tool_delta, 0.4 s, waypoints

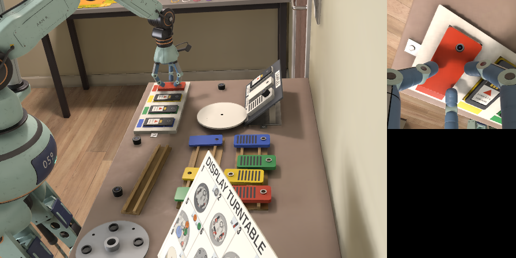R -163 759 1574, 0 100 0, -13 0 -99, 40, tips 0 -28 146, 24 14 145, -24 14 145. Base. Camera 803, -5 53 85, 100 10 0

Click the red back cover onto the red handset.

R502498502500500500501t500501500i501500502m499500502
